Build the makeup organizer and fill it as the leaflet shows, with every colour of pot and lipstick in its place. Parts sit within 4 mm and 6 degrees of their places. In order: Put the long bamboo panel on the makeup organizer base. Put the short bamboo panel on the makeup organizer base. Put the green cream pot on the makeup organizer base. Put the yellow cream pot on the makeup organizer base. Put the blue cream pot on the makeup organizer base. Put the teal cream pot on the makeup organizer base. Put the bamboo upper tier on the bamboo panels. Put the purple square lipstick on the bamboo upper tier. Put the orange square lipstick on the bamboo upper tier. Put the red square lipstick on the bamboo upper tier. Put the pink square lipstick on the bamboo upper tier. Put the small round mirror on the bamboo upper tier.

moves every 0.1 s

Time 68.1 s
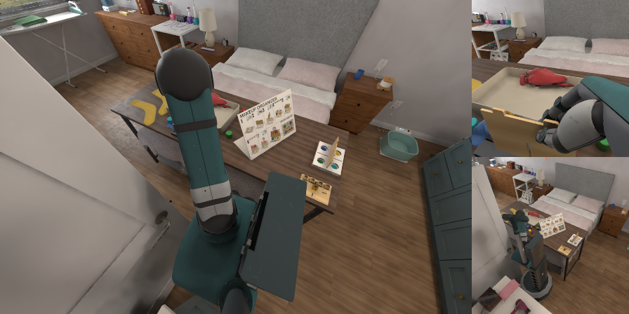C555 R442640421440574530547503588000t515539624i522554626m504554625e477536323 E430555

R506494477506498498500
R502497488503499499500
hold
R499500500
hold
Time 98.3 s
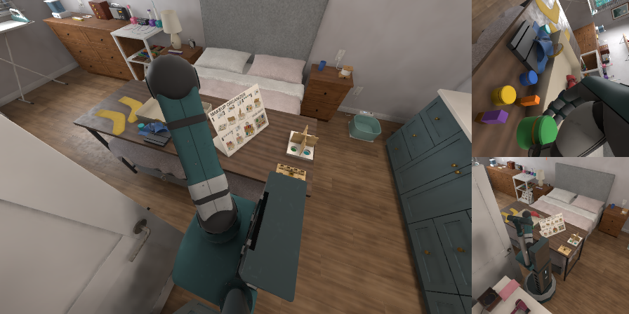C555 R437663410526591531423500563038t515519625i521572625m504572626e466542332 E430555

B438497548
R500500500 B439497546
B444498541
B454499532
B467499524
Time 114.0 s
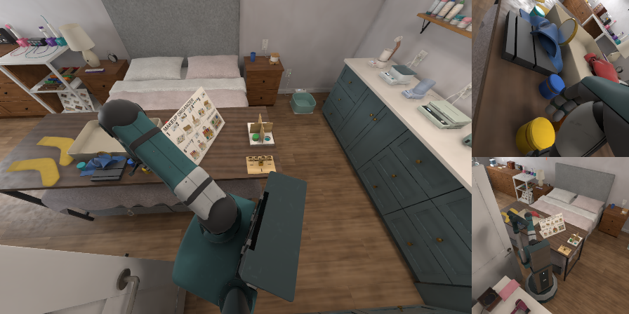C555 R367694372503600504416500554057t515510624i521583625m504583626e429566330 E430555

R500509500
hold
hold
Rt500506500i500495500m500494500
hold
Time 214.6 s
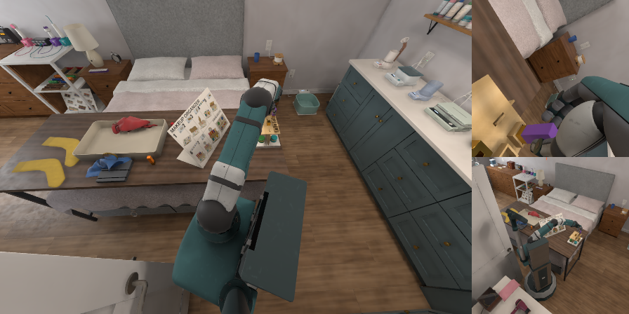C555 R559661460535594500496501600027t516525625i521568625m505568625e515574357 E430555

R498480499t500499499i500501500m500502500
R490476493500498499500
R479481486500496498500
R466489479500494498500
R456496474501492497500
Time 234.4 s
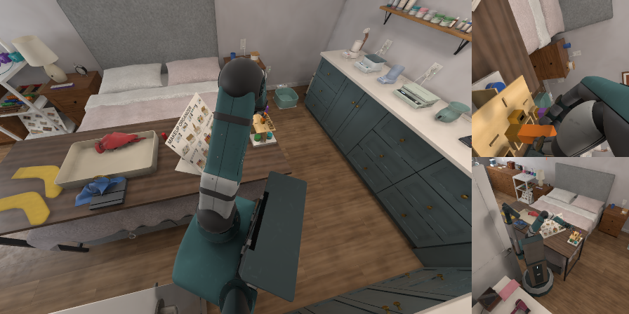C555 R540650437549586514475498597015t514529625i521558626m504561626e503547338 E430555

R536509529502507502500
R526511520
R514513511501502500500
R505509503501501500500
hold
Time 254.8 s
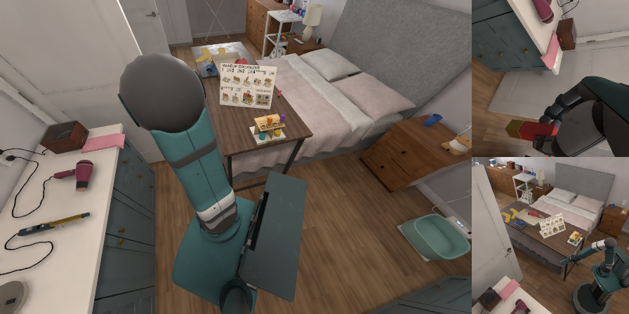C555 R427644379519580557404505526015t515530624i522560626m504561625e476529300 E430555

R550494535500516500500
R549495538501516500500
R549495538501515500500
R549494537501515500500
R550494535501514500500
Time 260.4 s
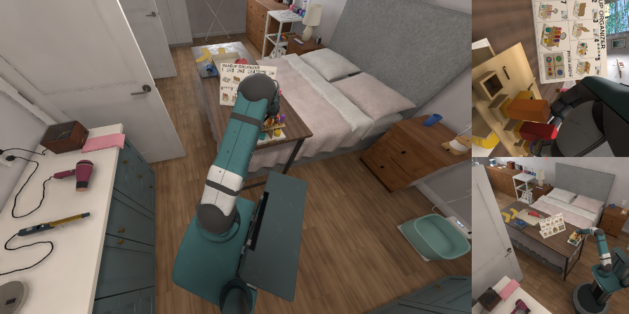C555 R560661442556582512477501597027t515524625i521566625m505566625e513558347 E430555

hold
hold
R500491500
R500482500t500499500i500501500m500502500
R498476501501502503500
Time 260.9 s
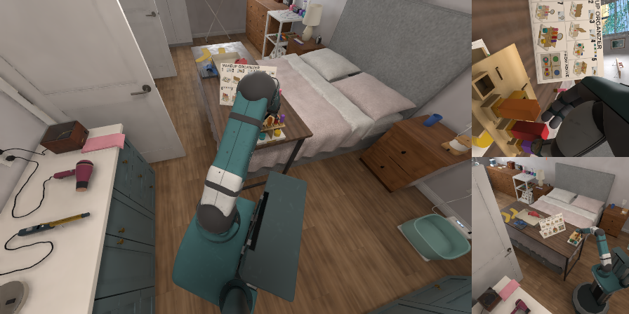C555 R560657442556582512477501597028t515525624i521568626m505568625e512557345 E430555

R495476501502505506500
R493478503503508509500t500499500
R491481503504510511500
R490483503504511512500
R490484503504511513500
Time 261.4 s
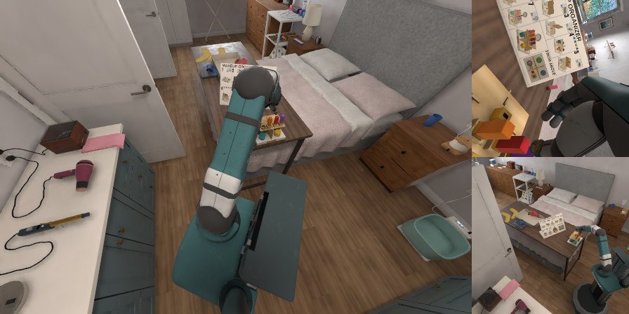C555 R555647443542590510493492599029t515525624i521569626m505569625e509552342 E430555

R490483504504511513500
R490483504504511512500
R490485503504510511500
R491486502503509510500
R493490502502507508500
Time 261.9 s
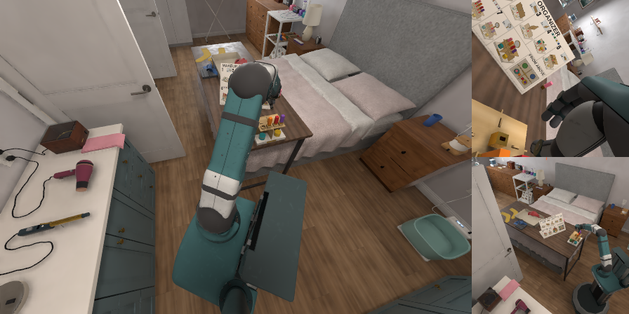C555 R550639444525596510513487598029t515524624i521569626m505569625e507549339 E430555

R496493502502505506500
R498497501501503503500
hold
hold
hold
B499500501
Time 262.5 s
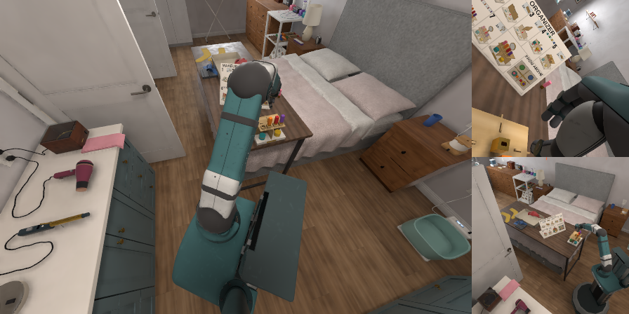C555 R549638445521597510518486597029t515524624i521569626m505569625e507549339 E430555

B495500506
B488500513
B481500521
R501499499 B475499527
R499499500 B469499534
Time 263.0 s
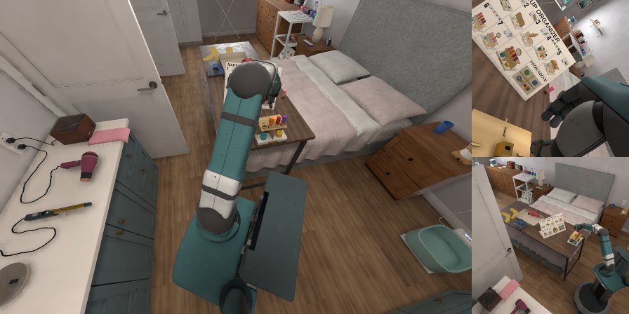C555 R549638445521597510518486597029t515524624i521569626m505569625e506549339 E430555

B463499540
B457498546
B452498553
B447497558
R500500500 B443497563
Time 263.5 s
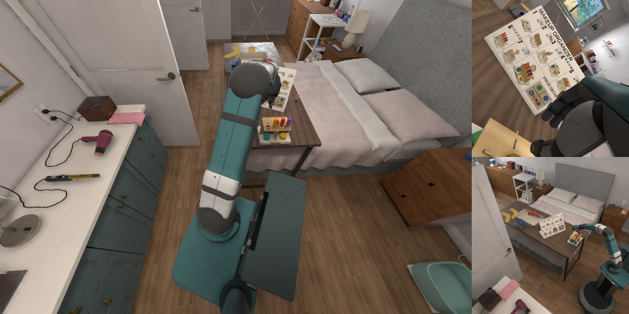C555 R549638445521597510517486597029t515524624i521569626m505569625e507548338 E430555

B439496569
R500500500500500500500 B435496572
B431495576
B428495579
B427494582
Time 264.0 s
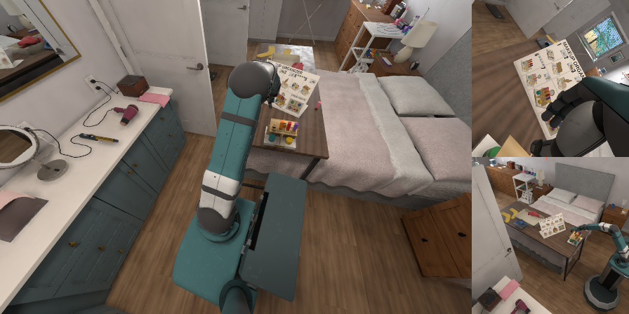C555 R548637445521597510517486597029t515524624i521569626m505569625e505548340 E430555

B425494583
R499501501 B424494584
B423494584
B423493586
B423493585
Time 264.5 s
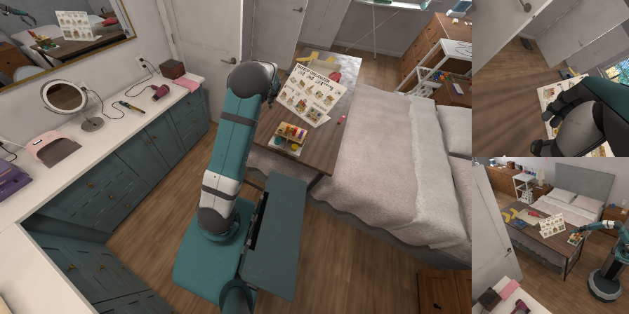C555 R548638445521597510517486597029t515524624i521569626m505569625e505548340 E430555

B425494582
B426494579
B429494579
B431494576
B434495571
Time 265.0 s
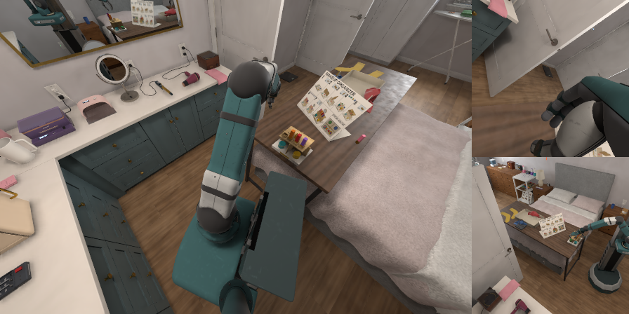C555 R548638445521597510517486597029t515524624i521569626m505569625e506548339 E430555

B438495567
B442496563
R499500501 B447496557
B451497551
R500500500 B456497546
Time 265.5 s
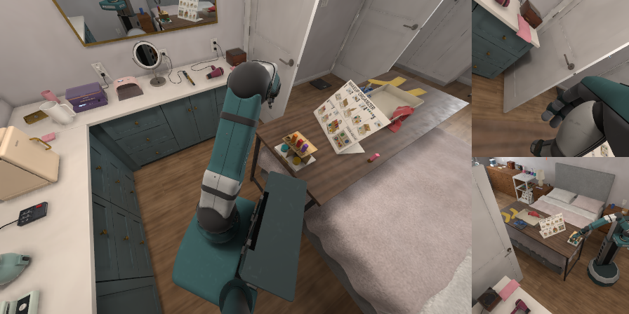C555 R548638445521597510517486597029t515524624i521569626m505569625e505549339 E430555

B462498538
R500500500 B469498531
B475499524
B480499517
R501500500 B486499511
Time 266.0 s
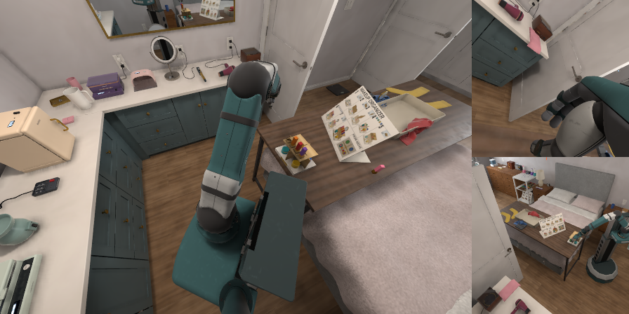C555 R548638445521597510517486597029t515524624i521569626m505569625e506548339 E430555

B493499505
B497499498
B495499489
B490499477
B483500461
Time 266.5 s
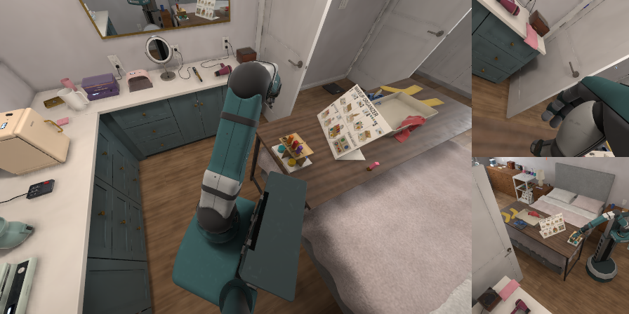C555 R549638445521597510517486597029t515524624i521569626m505569625e506549339 E430555

R502500499 B478500447
B473501434
R502499499 B469502423
B466503414
B464503410
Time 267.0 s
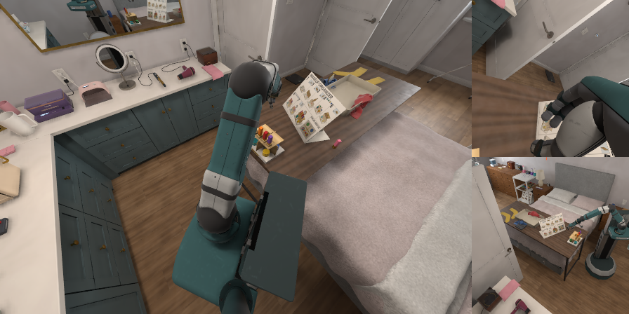C555 R550638444521597510518486597029t515524624i521569626m505569625e507549338 E430555

R500500500 B463503409
B463504410
B464504412
B466504419
R499499499500500500500 B469503427
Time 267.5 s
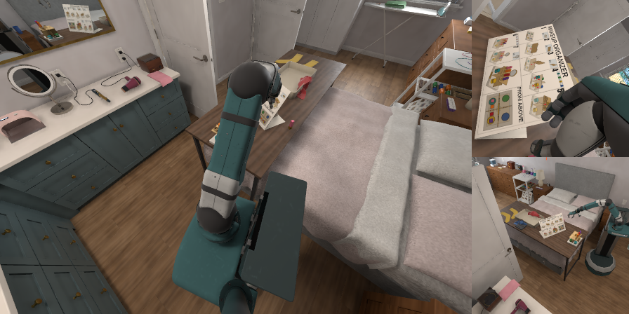C555 R549638445521597510518486597029t515524624i521569626m505569625e504549339 E430555

B473503437
R499500500 B477503447
R499500500 B482502460
R499500500 B488502475
R498500500 B495502489
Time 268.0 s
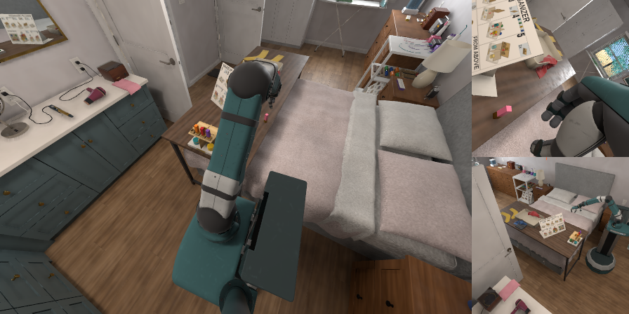C555 R549638445521597510518486597029t515524624i521569626m505569625e506549339 E430555

R498500501
hold
hold
hold
R501505504501502502500 B500500500
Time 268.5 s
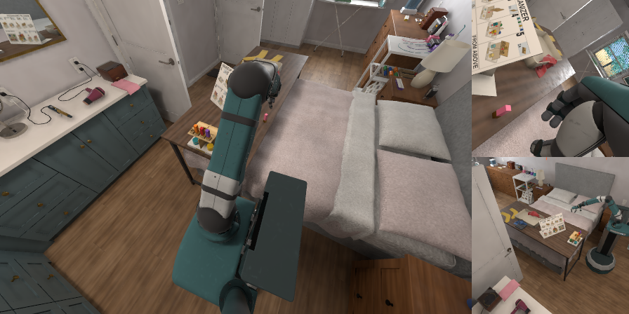C555 R549638445521597510518486597029t515524624i521569626m505569625e507549339 E430555

R501510509502505505500
R502517515503508508500
R504521519504510510500
R504524521505512511500
R504525522505512512500
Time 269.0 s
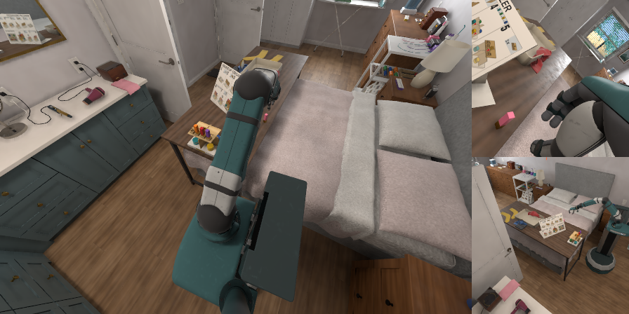C555 R550648454507599514536485592029t515524624i521569626m505569625e510557346 E430555

R504525522505512512500
R504526521505512512500
R504526521505512512500
R505526521505512511500
R505525522505512511500
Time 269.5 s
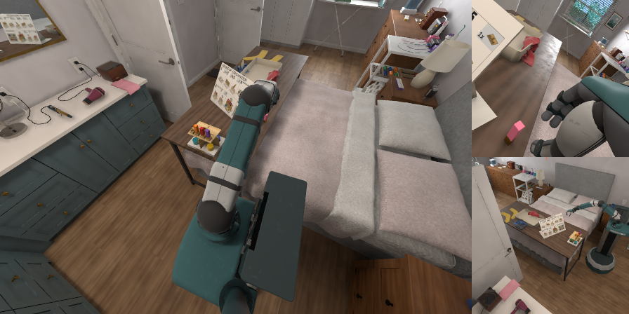C555 R551660464491597521556488582029t515524624i521569626m505569625e514571356 E430555

R504526522505513512500
R504526522506513512500
R504526521506512511500
R504524520505511511500
R504523518504511510500
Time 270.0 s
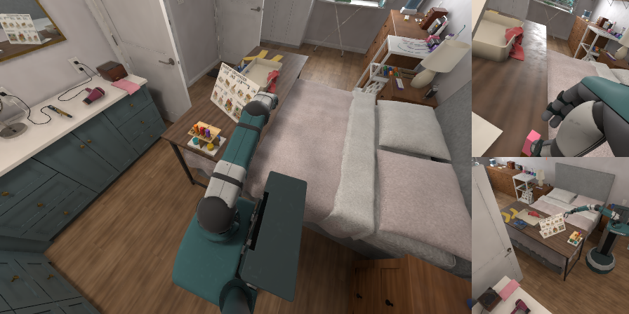C555 R553673476477592532575496567029t515524624i521569626m505569625e516590363 E430555

R503518514504508508500
R502512509503506505500
R501505504
R501501501501501501500
hold
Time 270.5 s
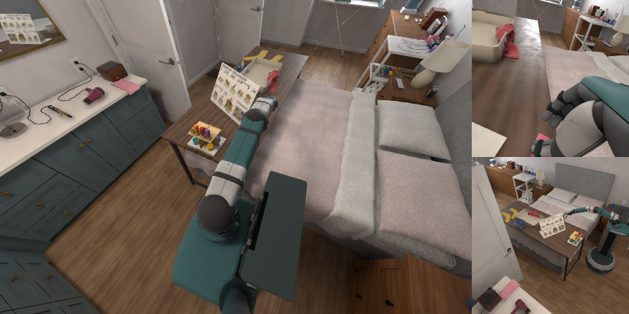C555 R553678481472588538581500559029t515524624i521569626m505569625e517600365 E430555

hold
R501507500
R501514501
R501519501
R501519500
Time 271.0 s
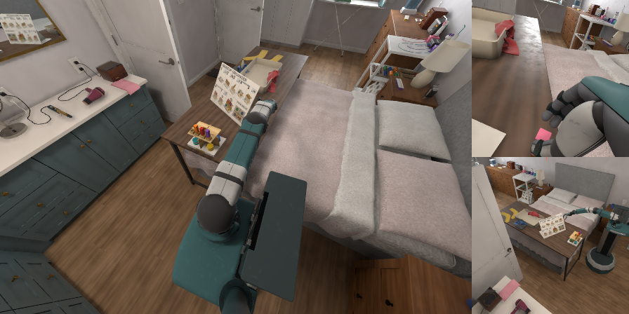C555 R554684481472588538581500559029t515524624i521569626m505569625e517604366 E430555

R500517499
R500514499500500500500
R500507500
R500503500
hold
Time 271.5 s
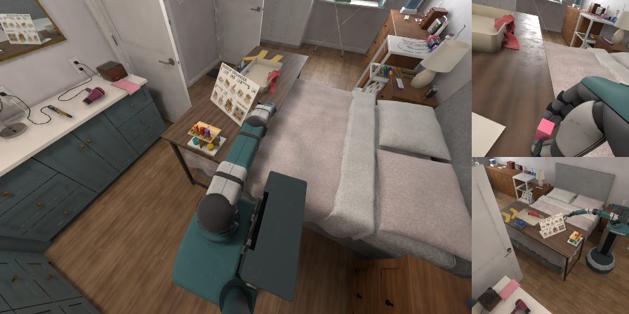C555 R554689481472588538581500559029t515524624i521569626m505569625e517609366 E430555

R500500500
Rt500505500i500493500m500495500
hold
Rt500505500i500493500m500495500
Rt500505500i500493499m500495500
Rt500504500i500493500m500495500
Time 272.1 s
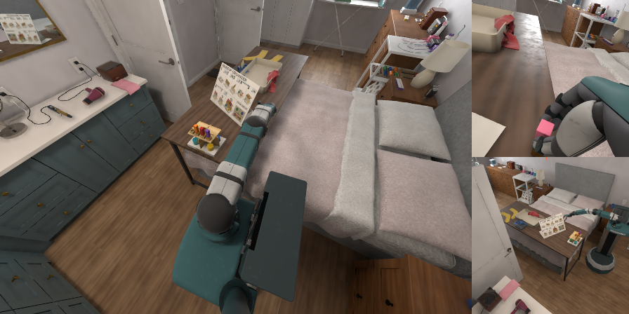C555 R554689481472588538581500559019t515529624i521562626m505564625e517609366 E430555

Rt500499500i500498500m500495500
Rm500497500
Rt501506498i499496498m500500499
Rt501512497i499493498m500500499
hold
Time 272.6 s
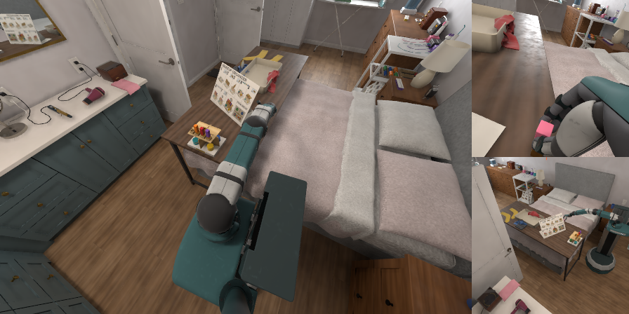C555 R554689481472588538581500559015t515529624i521559626m505561625e517609366 E430555

Rm500498499
Rt501509498
hold
hold
R500491500
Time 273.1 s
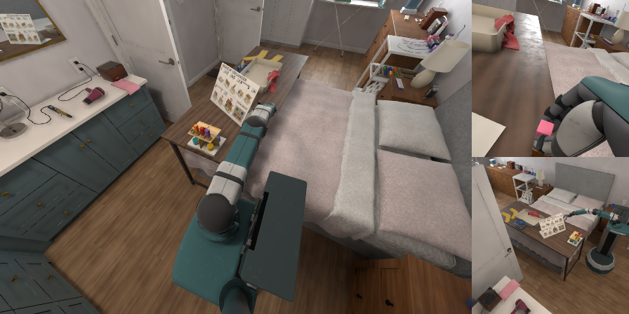C555 R554689481472588538581500559015t515530624i521560626m504561625e517609366 E430555

R500482500
R497474498
R493472494500499500500
R481473484500498500500
R469476474500497500500
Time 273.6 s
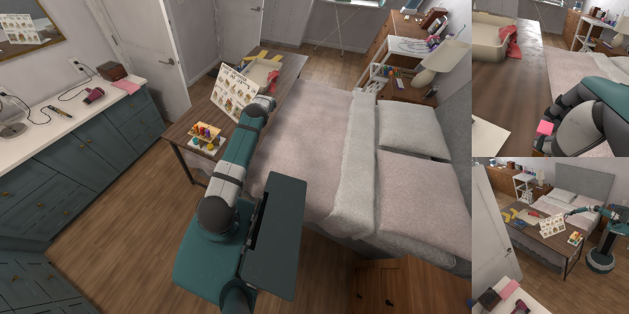C555 R548676476472588538580499560015t515530624i521560626m504561625e515593364 E430555

R462476469499496500500
R461477468499496500500
R461478469499496500500
R460478469499496500500
R459478469499495500500
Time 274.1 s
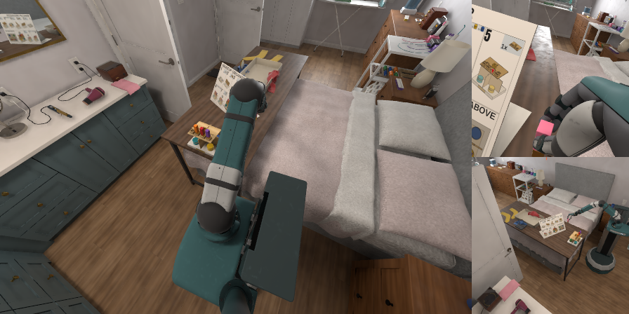C555 R529664460469588536575499566015t515530624i521560626m504561625e507566355 E430555

R459478469499495500500
R459478469499495500500
R459477469500495500500
R459477469500494500500
R459478469499494500500
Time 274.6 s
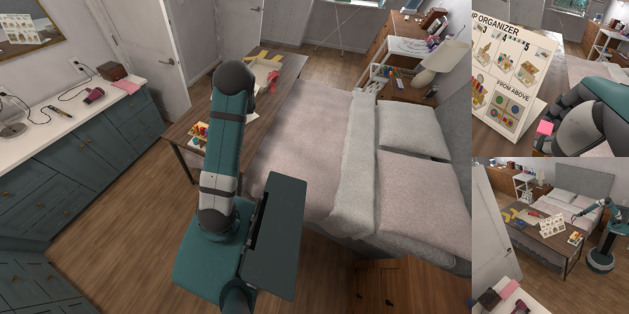C555 R511654445467588534569498572015t515530624i521560626m504561625e498549342 E430555

R459478469499494501500
R459478469499494501500
R459477469499493500500
R459477470499493500500
R460478471500493500500
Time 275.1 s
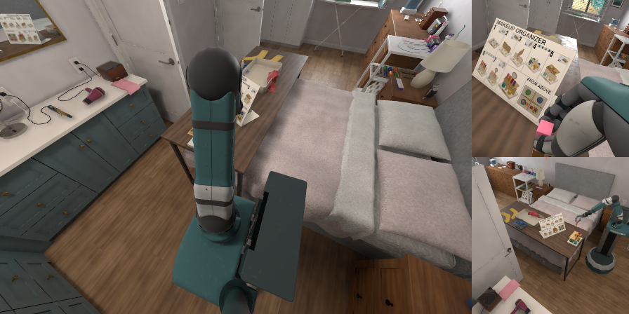C555 R490641427463588529560499580015t515530624i521560626m504561625e490537325 E430555

R463481473500493500500
R471485479499494500500
R479489486499496501500
R487494494
R494498498
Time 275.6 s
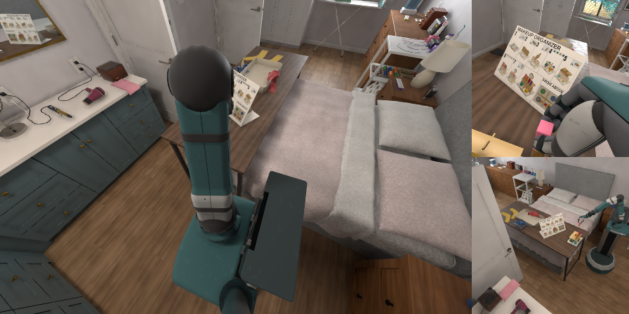C555 R479635419461588527554499584015t515530624i521560626m504561625e486532313 E430555

hold
hold
Ri500492497 B501500500
B509500501
B523500504
B538500507
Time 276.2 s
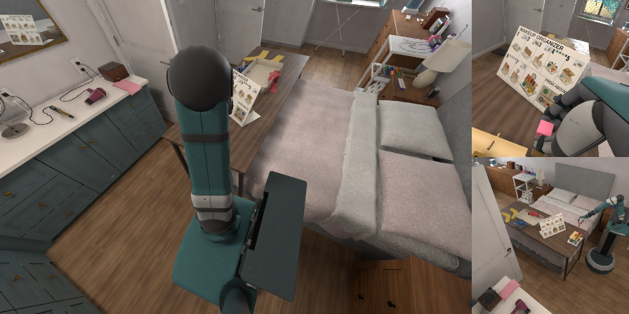C555 R478635419460588526554499584015t514530624i522559626m504561625e483532314 E430555

B550500509
B558501511
B559501512
B554500510
B544500507
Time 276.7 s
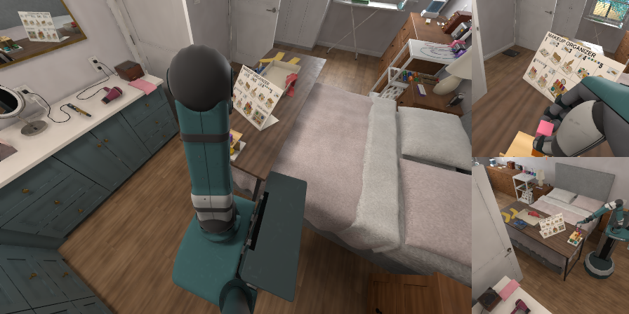C555 R479635419461588526554499584015t514530624i522559626m504561625e487532313 E430555

B529500506
B513500503
hold
hold
hold
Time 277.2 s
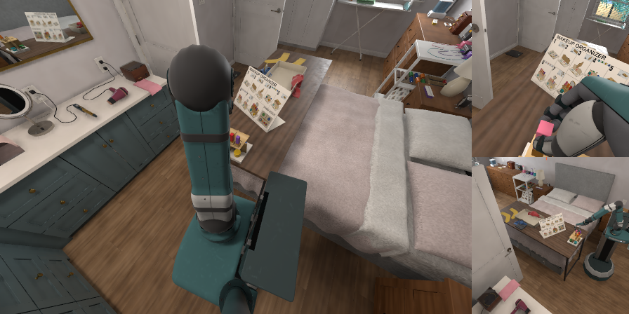C555 R479635419460588526554499584015t514530624i522559626m504561625e486532313 E430555

hold
hold
hold
Rt503509498
hold
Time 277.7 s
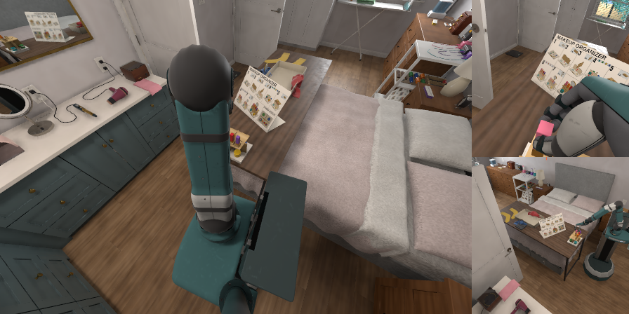C555 R479635419460588526554499584015t514530624i522559626m504561625e486532313 E430555

hold
hold
R499511498
R497523496499500501500
R495535494498500502500
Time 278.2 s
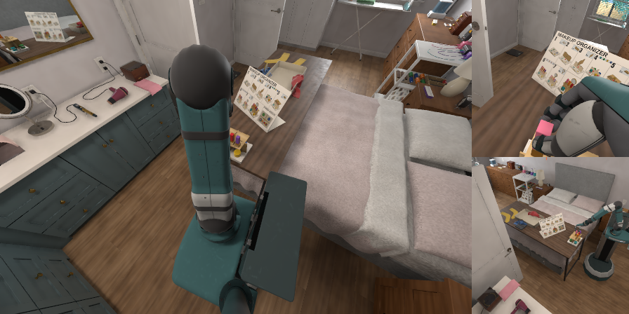C555 R478640418460588526554500584015t515530624i522559626m505561625e486533316 E430555

R494540494498500502500
R496536495
R498526497
R499513499
R500504499
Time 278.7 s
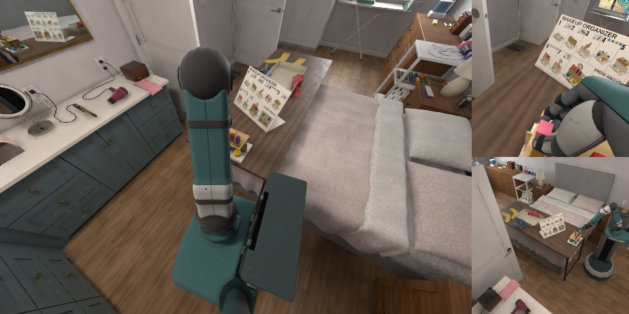C555 R476655416459588524554502584015t515530624i522559626m505561625e485538326 E430555

hold
hold
R501502500
R501504500499500500500
hold
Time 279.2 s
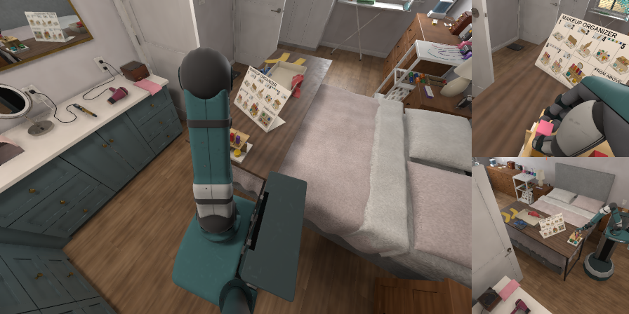C555 R477656416459588524554503584015t515530624i522559626m505561625e486538327 E430555

R500501500
hold
hold
R500502500t501509498
R500504500501500500500
R500505500
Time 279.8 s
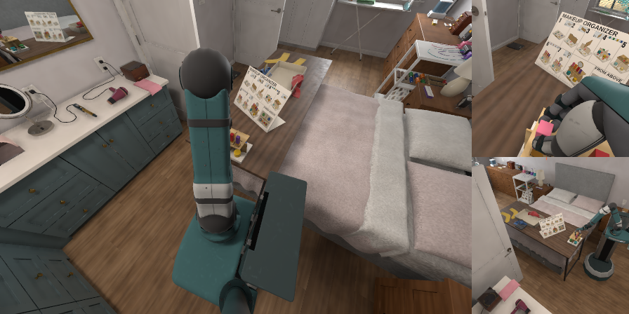C555 R477657416459588524554502584015t515530625i522559626m505561625e486538328 E430555

R499505500501499499500
hold
R500501500500500500500
hold
hold
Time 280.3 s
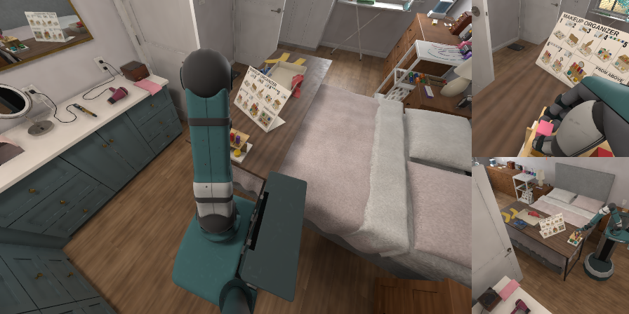C555 R477658416459588524554502584015t515530625i522559626m505561625e485539329 E430555

R500502500499500500500
R500504500
R501506500499501501500
R501506501499501501500t501507499i499495499m500499500
Rt500502500i500498500
